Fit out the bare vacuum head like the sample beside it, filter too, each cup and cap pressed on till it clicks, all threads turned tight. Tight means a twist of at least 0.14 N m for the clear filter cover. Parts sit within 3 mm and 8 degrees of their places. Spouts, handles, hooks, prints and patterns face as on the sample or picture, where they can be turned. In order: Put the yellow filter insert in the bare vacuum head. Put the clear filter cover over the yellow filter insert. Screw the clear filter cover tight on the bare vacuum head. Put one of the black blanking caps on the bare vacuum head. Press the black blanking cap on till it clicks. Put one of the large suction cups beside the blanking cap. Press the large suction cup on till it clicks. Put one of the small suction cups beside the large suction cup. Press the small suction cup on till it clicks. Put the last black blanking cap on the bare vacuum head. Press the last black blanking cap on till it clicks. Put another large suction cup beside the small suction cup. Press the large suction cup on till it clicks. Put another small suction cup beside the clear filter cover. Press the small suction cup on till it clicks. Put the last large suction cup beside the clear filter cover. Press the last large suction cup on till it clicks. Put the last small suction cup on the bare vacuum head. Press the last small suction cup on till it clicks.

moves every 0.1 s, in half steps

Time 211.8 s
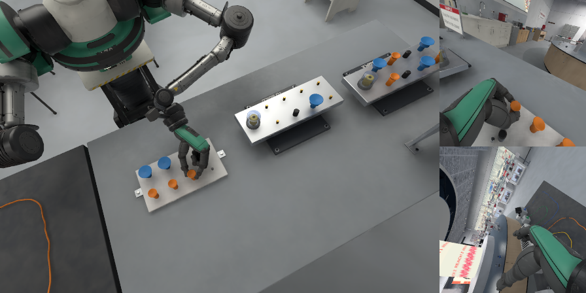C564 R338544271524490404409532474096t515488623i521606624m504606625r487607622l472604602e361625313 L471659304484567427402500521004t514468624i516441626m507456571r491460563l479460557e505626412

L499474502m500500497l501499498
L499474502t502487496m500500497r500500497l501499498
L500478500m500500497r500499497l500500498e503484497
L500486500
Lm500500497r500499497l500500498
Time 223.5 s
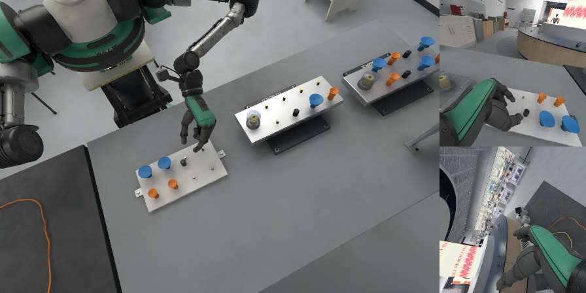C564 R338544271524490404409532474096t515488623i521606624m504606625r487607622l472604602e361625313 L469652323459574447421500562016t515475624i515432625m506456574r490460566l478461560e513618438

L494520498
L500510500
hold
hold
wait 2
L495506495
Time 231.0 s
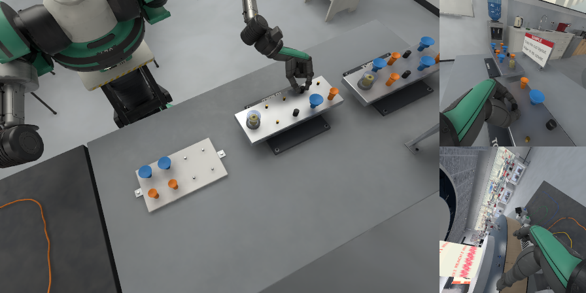C564 R338544271524490404409532474096t515488623i521606624m504606625r487607622l472604602e361625313 L554648368523574437406502467004t516467624i516439625m507456565r490457558l479459552e506606474

L499498504t500502500i500498500
L498496508t500502500i500498500
L496494509t500503500i500497500
L496490509t500503500m500500501r500500501l500500501
L496484509m500501505r500501504l500502503
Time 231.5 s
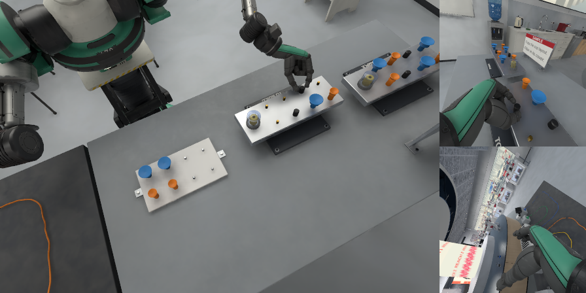C564 R338544271524490404409532474096t515488623i521606624m504606625r487607622l472604602e361625313 L554647370523574437406501467010t516471624i516436625m507456566r490458558l478459553e505605476

L499478504t499502500i499499500
L500476500t499496500i499502500m499500508r500502507l500502506
L502482494t499494500i499504500
L502490492i500505500
L502498492t500495500i501505500m500500501
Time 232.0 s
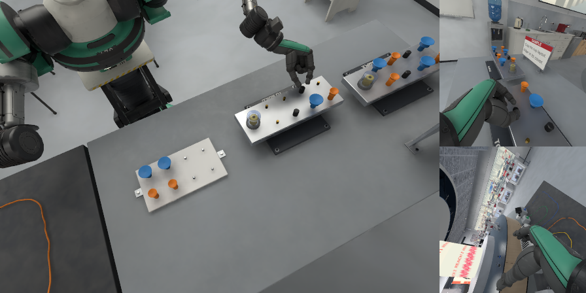C564 R338544271524490404409532474096t515488623i521606624m504606625r487607622l472604602e361625313 L554643370523574437406501467004t515467624i515439626m506456574r490460566l478461559e505605476

L501502496t500495500i501505500
L501506498t500495500i500505500
L500506500t500495500i500505500
L500510500t500495500i500506500
L500514500t500499499i500504499
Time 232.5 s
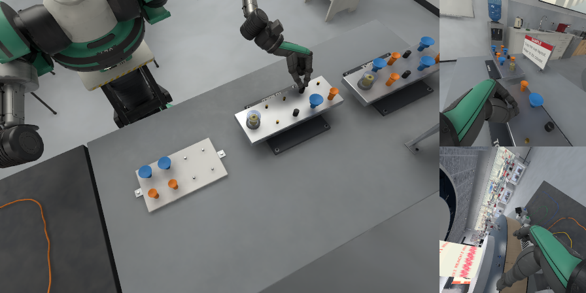C564 R338544271524490404409532474096t515488623i521606624m504606625r487607622l472604602e361625313 L554645369523574437406501467000t515459625i516446626m506456574r490460566l478461560e506605475

L500520500t500494498i501507498m500500499r500500499l501499499
L498528499t500488496i502512496m500500497r500500497l501499498
L498538499t501484495i503516494l501499497
L500548500m500500497r500500497
L502552499t499485494m500500497r500500497l500500498
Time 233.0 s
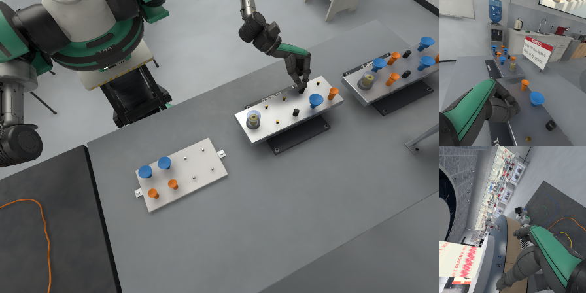C564 R336544272524489404409532474096t515488623i521606624m504606625r487607622l472604602e361625313 L554646370525572435406503467000t520458624i518447626m506456571r490460563l479460557e505605476

L503554497m500500497r500500497l500500498
hold
Lm500500497r500500497l501499498
hold
Lm500500497r500499497l500499498
hold
L503546495m500500497l500500498
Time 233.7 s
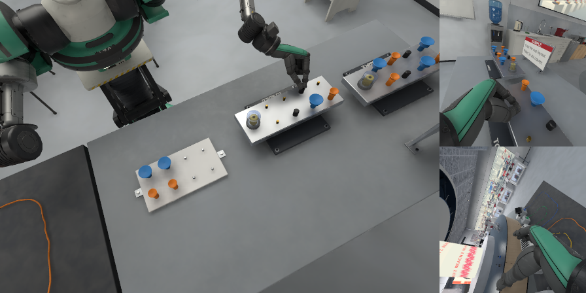C564 R336544272524489404409532474096t515488623i521606624m504606625r487607622l472604602e361625313 L554646370526571435406504467000t520458624i519447626m506456565r490459558l479459553e505605476

L503534495m500499498r499499499l500499498
L503518495
L503498495
L497474495t497489496i500513495l500500501
L488450499501504502500t497503499i499499498m500501504r500500503
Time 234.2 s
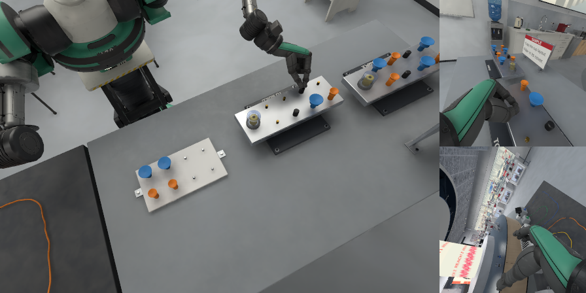C564 R338544271524490404409532474096t515488623i521606624m504606625r487607622l472604602e361625313 L554643369523574437406501467000t516458624i517448626m506455563r490458557l478458551e506605475

L467436493499514502500t498519501i497482500m500500506r500501504l500501504
L443444481498526501500t499524500i498477500m500502508r500501508l501502504
L423462463498534501500m500500504l500501504
L411478452498534501500m500500502
L404490446498532501500m500500502r500500502l500500502
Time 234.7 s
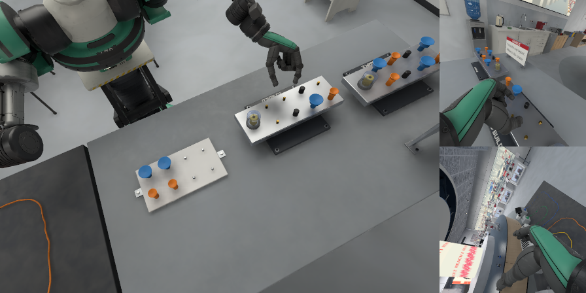C564 R338544272524490404409532474096t515488623i521606624m504606625r487607622l472604602e361625313 L536633361507573432401500490026t515482624i515425626m506456571r490459565l478460557e504603477

L401496445498532501500i500499500m500500503
L400500447498532501500m500500503l501500502
L402500448496534501500
L402500446496534501500l500500501
L402502446498536501500l500501501e519510459
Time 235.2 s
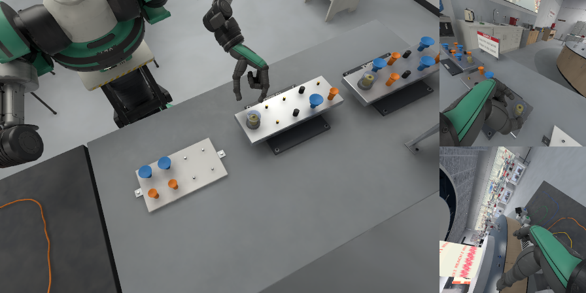C564 R338544271524490404409532474096t515488623i521606624m504606625r487607622l472604602e361625313 L511632348487571431402499518027t515483624i515424626m506457574r490460566l478460559e508606470

L402502446498536501500e518506455
L402498446498534501500
L402502446498532501500
L402504446498532501500
L402508446496532501500
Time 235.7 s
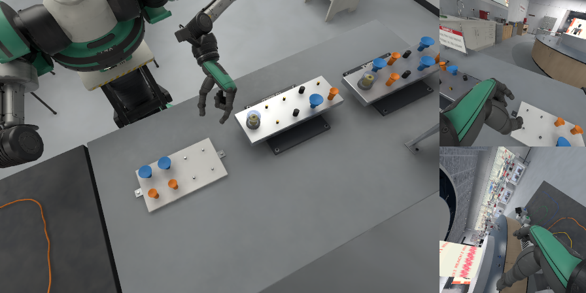C564 R338544271524490404409532474096t515488623i521606624m504606625r487607622l472604602e361625313 L485633334467570436411499545027t515483624i515424626m506457574r490460566l478461559e513610456

L402516446496532501500
L408528449498534501500e505520433
L419538454498536501500e502518445
L432546460498534501500
L443556467498530501500
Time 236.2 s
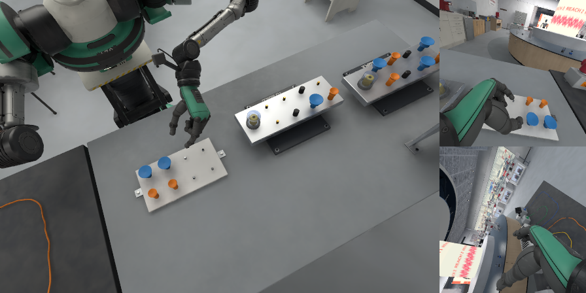C564 R338544271524490404409532474096t515488623i521606624m504606625r487607622l472604602e361625313 L464642323449568447428499569027t515483624i515424626m506457574r490460566l478461559e514615440

L457556474498524501500
L470550482498518501500
L482538489498510499500
L491526496
L498516499
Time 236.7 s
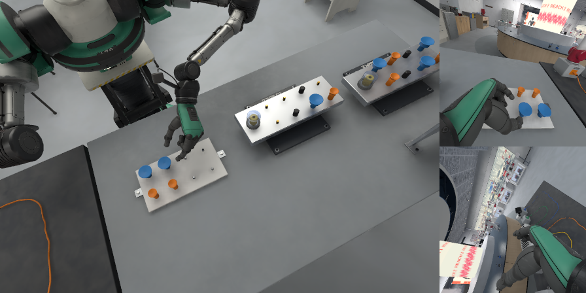C564 R338544271524490404409532474096t515488623i521606624m504606625r487607622l472604602e361625313 L458652319443567452436500577027t515483624i515424626m506457574r490460566l478461559e513621435

hold
hold
L500500500
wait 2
L493506496
L486512490
L478520482
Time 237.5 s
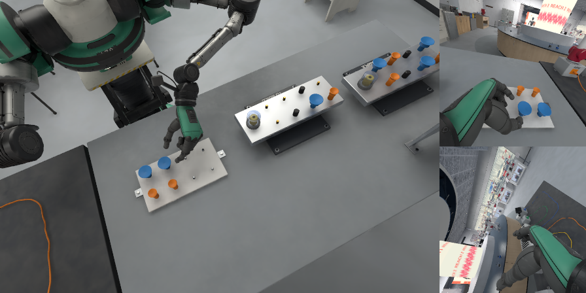C564 R338544271524490404409532474096t515488623i521606624m504606625r487607622l472604602e361625313 L456653319443567452436500577027t515483624i515424626m506457574r490460566l478461559e512622434

L474524479
L474524479e492514469
L477522484t500497501i500503500
L485514488t500495501i500506500
L489510493t500495500
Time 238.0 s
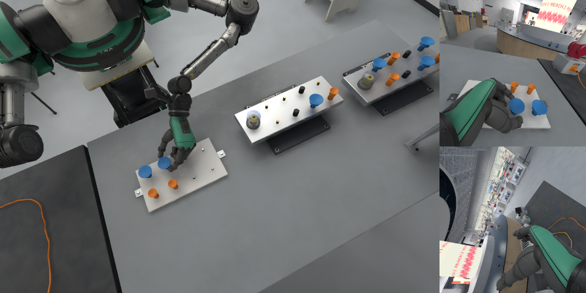C564 R338544271524490404409532474096t515488623i521606624m504606625r487607622l472604602e361625313 L451659314443567452436500577025t515481625i515426626m506457574r490460566l478461559e510626427

Lt500494500i500506500
Lt500494500i500506500
Li500506500
Lt500495500i500506500
Lt500497499i500504499
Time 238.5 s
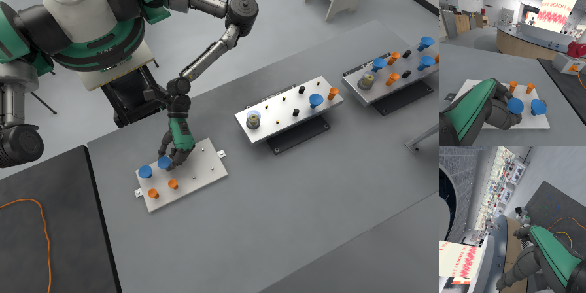C564 R338544271524490404409532474096t515488623i521606624m504606625r487607622l472604602e361625313 L450659314443567452436500577014t515474625i515433626m506457574r490460566l478461559e510627426

Lt500492497i501509497m500500498r500500498l501500499
L500494500t501487496i502514495m500500497r500500497l501500497
L500488500t501486496i502515495m500500497
L499480502t501489498i501512497m500500497r500500497l501500497
L499476502t501494499i501507499m500500497r500500497
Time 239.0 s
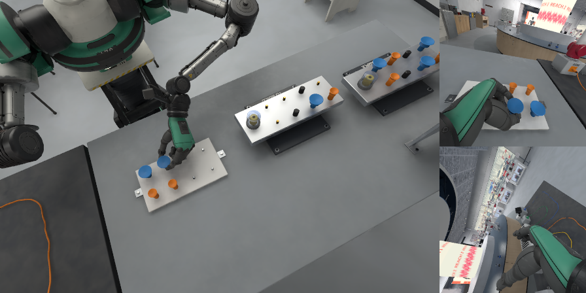C564 R338544271524490404409532474096t515488623i521606624m504606625r487607622l472604602e361625313 L450658313443567452436500577011t515472624i515436625m506456571r490460563l479461557e510626426

L499474502t501495499i501506499m500500497l500500498
L500478500m500500497r500500497l500500498
L500486500m500500497l500499498
Lm500500497r500499498
hold
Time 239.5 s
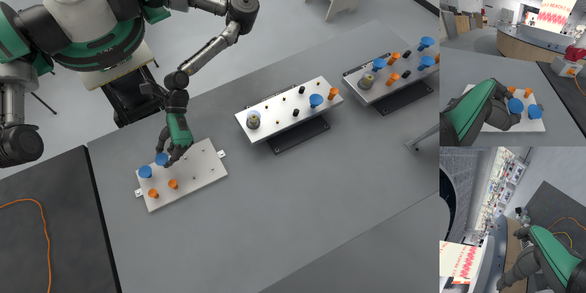C564 R338544271524490404409532474096t515488623i521606624m504606625r487607622l472604602e361625313 L450653313443567452436500577012t515473624i515435626m506456566r490460559l479460553e510624426

hold
L505490503499498502500
L513478507499494502500m500499500r500499499
L523456514500486500500
L535436524500480500500e511470521
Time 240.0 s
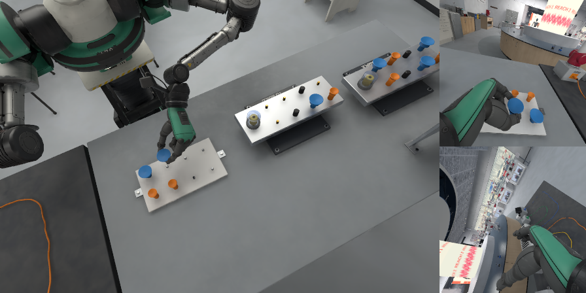C564 R338544271524490404409532474096t515488623i521606624m504606625r487607622l472604602e361625313 L454647315446567449431500572012t515473624i515435626m506456565r490459558l479460553e511623427

L551422534498472499500e512460532
L568420540498466499500t501493499i501508498l500499499
L581432548498464499500t500491498i501509497m500500499r499499499
L590448552500464500500t500490498i501511497m500500498r499499498l500499499
L597470556500466500500t501488497i502512497l500499499
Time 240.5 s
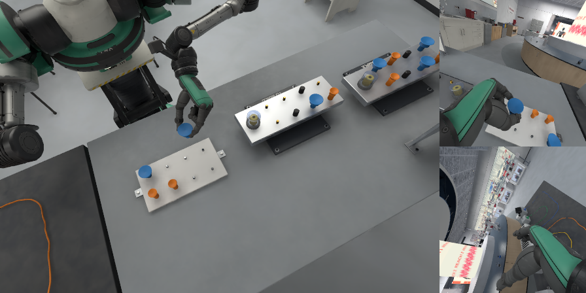C564 R338544271524490404409532474096t515488623i521606624m504606625r487607622l472604602e361625313 L471632324461566436415501552012t515472624i515436625m507455564r490458557l478459552e514614439

L603484556500466500500t501487497i502513497r500499499
L605496556498466499500t501486496i502513496r500499499l500500499e494476585
L603500558499468498500t501491498i501509497
L603500558499468498500t501495499i501505498
L603500558500468500500m500500501r500500501l501500501
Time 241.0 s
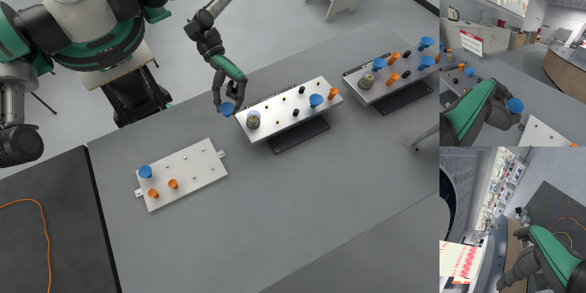C564 R338544271524490404409532474096t515488623i521606624m504606625r487607622l472604602e361625313 L497630338482565427403502526011t515472624i515435625m507455563r490457556l478458551e512609459

L603500556500466500500i501506499r500501501
L603500556500466500500l501501501
L603500556500468500500
L603500556498468499500
L603500556498468499500
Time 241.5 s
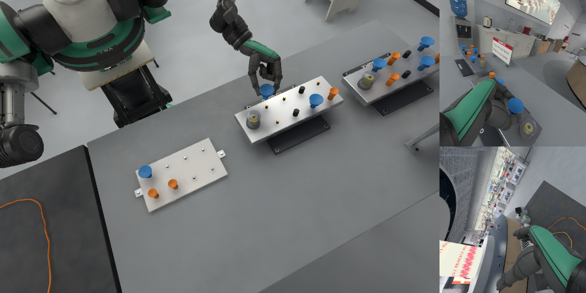C564 R338544271524490404409532474096t515488623i521606624m504606625r487607622l472604602e361625313 L527630354505565424400502495012t515472624i515435625m507456564r490458557l479459552e507605473

L603498556498466499500
L603500556500466500500
L601500555500466500500i500508498m500500501r500500501
L604500554501468498500i500507498
L600502553499470498500i501507498
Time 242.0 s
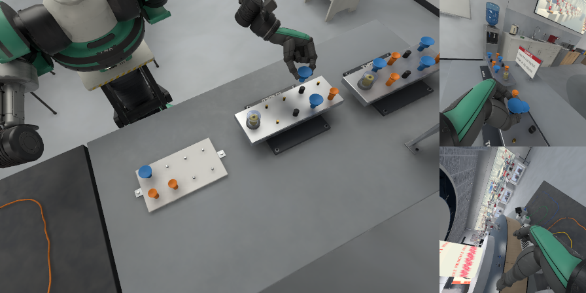C564 R338544271524490404409532474096t515488623i521606624m504606625r487607622l472604602e361625313 L551630366524564427405502470012t515472624i515435625m507456564r490458558l479459552e504603478

L589516548498474499500
L572530539498478499500r500500499
L549542525t500494499
L528546513
L511536505t500495499
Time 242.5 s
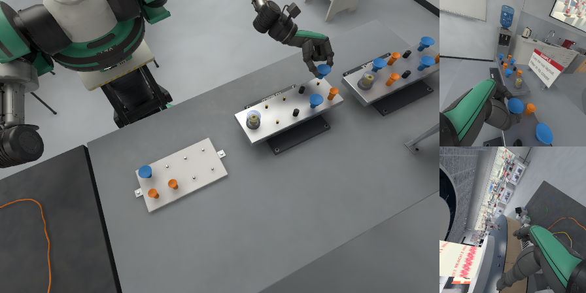C564 R338544271524490404409532474096t515488623i521606624m504606625r487607622l472604602e361625313 L568639375535563431410502457012t515472624i515435625m507456565r490458557l479459552e504603478

L503524503
L498510499i501506499r500500501
L498504499l500500501
hold
hold
L500498500500498500500
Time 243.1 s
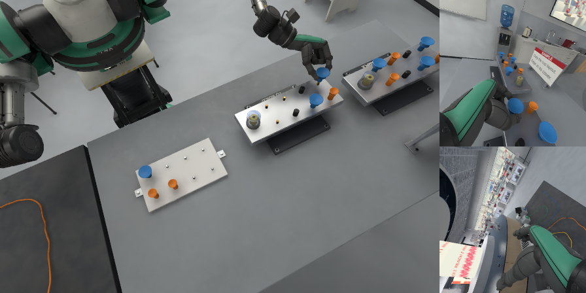C564 R338544271524490404409532474096t515488623i521606624m504606625r487607622l472604602e361625313 L568641375535563431410502457012t515472624i516435625m507456565r490458558l478459553e504604478

hold
hold
hold
L500504500
L500508500
L500512500
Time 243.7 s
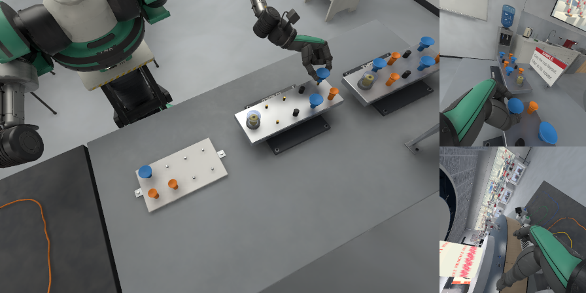C564 R338544271524490404409532474096t515488623i521606624m504606625r487607622l472604602e361625313 L568642375536563431410502456012t515472624i516435625m507456565r490458558l478459553e504604478

L500512500
L500514500
L500514500
hold
hold
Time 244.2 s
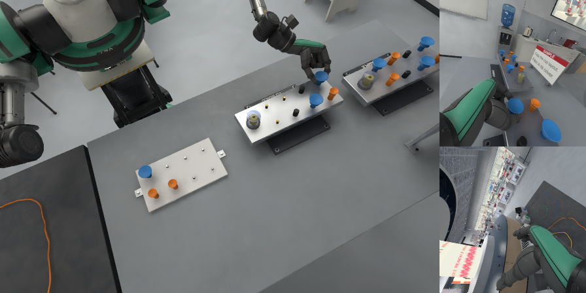C564 R338544271524490404409532474096t515488623i521606624m504606625r487607622l472604602e361625313 L568645375536563431410502456012t515472624i516435625m507456565r490458558l478459553e504604477

L499500502
hold
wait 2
L500502500t501496499i500505499
Lt500499500i500502500
Lt500501500i500499500
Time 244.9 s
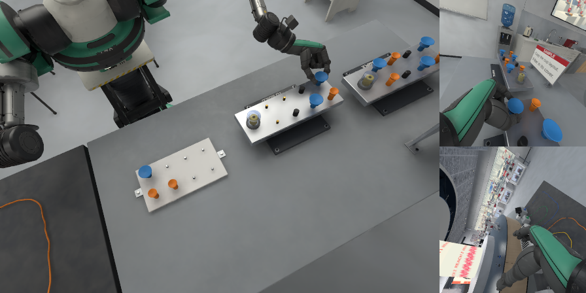C564 R338544271524490404409532474096t515488623i521606624m504606625r487607622l472604602e361625313 L568646375536563431410502456012t515473624i515435626m507456565r490458558l478459553e504604477

L497498503t500501500
L497496505t500502500i500498500
L496494509t500503500i500497500
L492492516t500505500i500494500m500500501r500500501l500500501
L488488524m500501505r500501504l501502503e488496524
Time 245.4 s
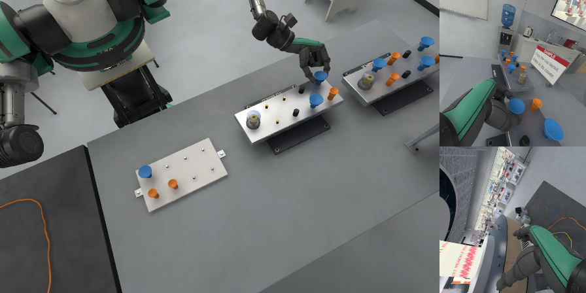C564 R338544271524490404409532474096t515488623i521606624m504606625r487607622l472604602e361625313 L567645377536563431410503456018t515476624i515431626m507456565r490458559l478459553e503603479

L488484522t500502500i500497500m500501507r500501505e486498523
L492476514t500496500i500504500m500501508r500501506l501501506e488492515
L499478504t500494500i500506500l500500504e497494505
L504482493
L508484484t500496500i500506500
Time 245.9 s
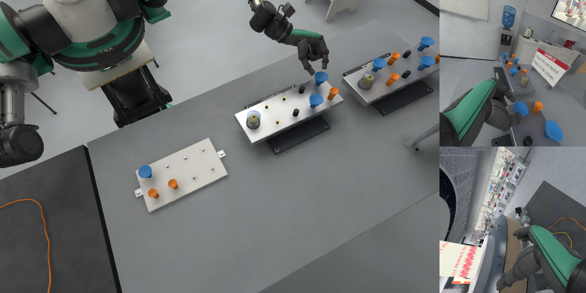C564 R338544271524490404409532474096t515488623i521606624m504606625r487607622l472604602e361625313 L566640380536563431410502456015t515474624i515432626m507457574r490459565l479461559e501602482

L509492482t500496500i500506500
L508496486t500496500i500506500
L505502487t500496500i501506500
L502504492t500496500i501506500
L502504494t500496500i501506500
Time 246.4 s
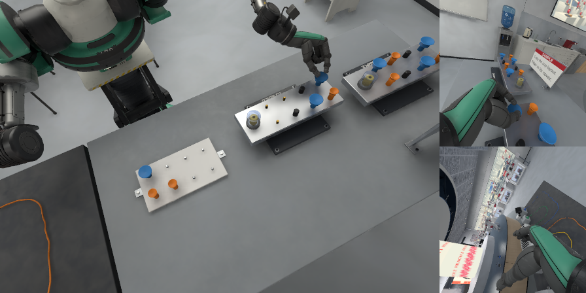C564 R338544271524490404409532474096t515488623i521606624m504606625r487607622l472604602e361625313 L568639376535563431410502456004t515468624i516441626m507457574r490459566l479461559e504604479

L501504498t499496500i500506500
L500506500t499496500i500506499
L499510502t500496500
L499514502t500495500
L500522500t500495500i500501500
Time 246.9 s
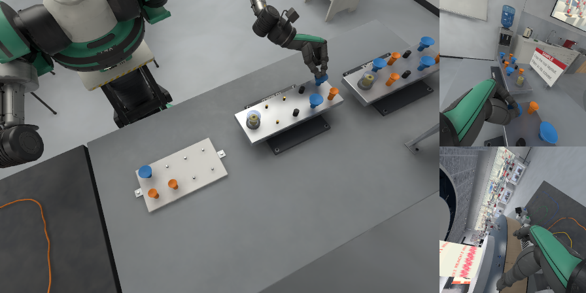C564 R338544271524490404409532474096t515488623i521606624m504606625r487607622l472604602e361625313 L568641376536563431410503456000t516462624i517449625m507457574r490459566l479461559e504604478

L500530500t499496500
L500540500t498498499i500504499
L501550498t498492497i502510496m500500498r500500498l500500498
L503556497t498487495i502516494m500500497r500500497l501500497
L501558496t498486495m500500497
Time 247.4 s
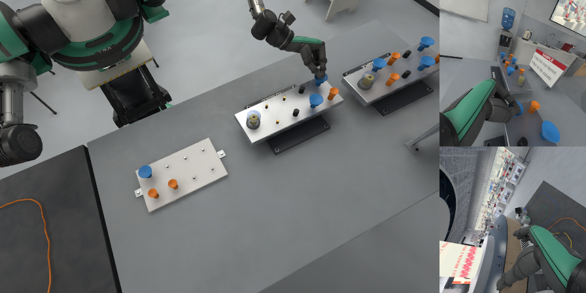C564 R336544272524490404409532474096t515488623i521606624m504606625r487607622l472604602e361625313 L568643376538560430411504456000t519458624i517449625m507457573r490459564l478461558e504604478

Lm500500497r500500497l501499497
Lm500500497r500500497
Lt497491497i502509497m500500497l500500498
Li501508497m500500497r500500497l500499498
Lr500499498
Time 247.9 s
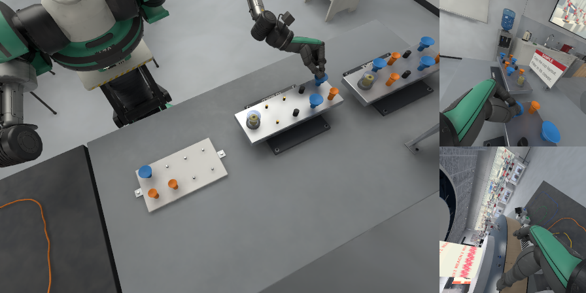C564 R336544272524490404409532474096t515488623i521606624m504606625r487607622l472604602e361625313 L568643376538560430411505456000t521458624i518450625m507457568r490459560l479460554e504604478

L502548494t495492498i500506498m500499498
L501536496t495494498i500505498m500499501r500500501l500500501
L501518496t495495499i500504499m500500502r500500502l500501502
L501496496m500500503r500500503l500501503
L493474494505502505500t495497499i500502499r500500502l500500502
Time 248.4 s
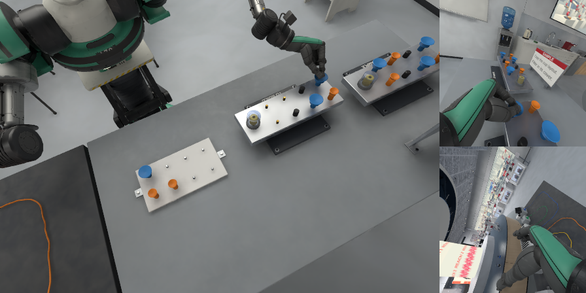C564 R337544271524490404409532474096t515488623i521606624m504606625r487607622l472604602e361625313 L568643376536562431410503456000t520459625i517449626m507456569r490459561l478460555e504604479

L477454492503504503500t495505500i499494501m500500503r500500502l500500502
L451452481502510501500t497514500i498484501m500500504r500500502l500500502
L425472462504514501500t498516499i498480500m500500504
L411492444504518501500i499485499r500500502l500500502
L405500434504518501500
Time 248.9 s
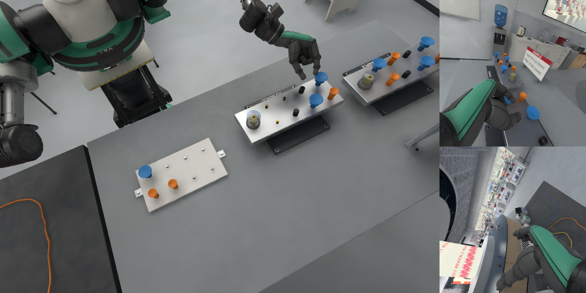C564 R337544272524490404409532474096t515488623i521606624m504606625r487607622l472604602e361625313 L554635369529565430407503464015t515474624i515432626m507456574r490459564l478460558e504604477

L407500437504518501500r500500502
L404500438504520501500r500501501
L404500438504520501500r500501501l501501501
L405498436504520501500
L407498437504518501500e522518438
